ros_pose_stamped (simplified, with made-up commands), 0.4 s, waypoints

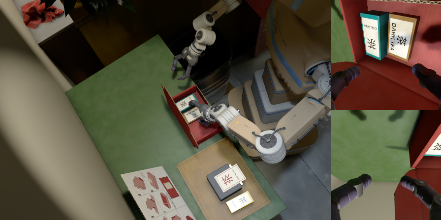R 535 -66 1000, 66 23 -71, -31 95 1, 40, tips 0 -28 146, 0 28 146. L 492 142 982, 42 -43 -80, -29 77 -56, 73, tips 0 45 146, 0 -44 147. Base. Camera 511 689 2549, 7 -35 -93, -97 19 -14
right_pose: {position: {x: 0.5354, y: -0.0658, z: 1.0000}, orientation: {x: -0.145, y: 0.914, z: 0.066, w: 0.374}}
right_gripper: {position: 0.0400}
right_thumb: {thumb_x: 0.0000, thumb_y: -0.0284, thumb_z: 0.1457}
right_index: {index_x: 0.0000, index_y: 0.0283, index_z: 0.1465}
left_pose: {position: {x: 0.4917, y: 0.1418, z: 0.9816}, orientation: {x: -0.205, y: 0.927, z: -0.266, w: 0.166}}
left_gripper: {position: 0.0726}
left_thumb: {thumb_x: 0.0000, thumb_y: 0.0450, thumb_z: 0.1458}
left_index: {index_x: 0.0000, index_y: -0.0442, index_z: 0.1467}
base: {forward: 0.0000, left: 0.0000, turn_left: 0.000}

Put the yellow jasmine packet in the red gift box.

right_pose: {position: {x: 0.5350, y: -0.0654, z: 1.0003}, orientation: {x: -0.144, y: 0.914, z: 0.066, w: 0.374}}
right_gripper: {position: 0.0404}
right_thumb: {thumb_x: 0.0000, thumb_y: -0.0277, thumb_z: 0.1458}
right_index: {index_x: 0.0000, index_y: 0.0282, index_z: 0.1465}
left_pose: {position: {x: 0.4633, y: 0.1970, z: 0.9855}, orientation: {x: -0.422, y: 0.874, z: -0.220, w: 0.096}}
left_gripper: {position: 0.1247}
left_thumb: {thumb_x: 0.0000, thumb_y: 0.0710, thumb_z: 0.1462}
left_index: {index_x: 0.0000, index_y: -0.0712, index_z: 0.1469}
base: {forward: 0.0000, left: 0.0001, turn_left: 0.000}
